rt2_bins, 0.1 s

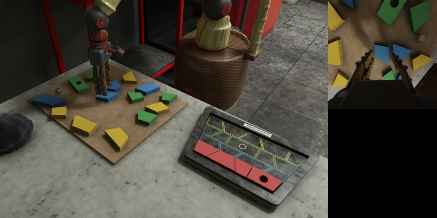R 588 -148 71, 0 0 -100, -91 -42 0, 57. Base. Camera 1138 609 709, -60 -49 -64, -65 76 2

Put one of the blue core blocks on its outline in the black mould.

0 128 129 128 128 128 128 146 128 128 128
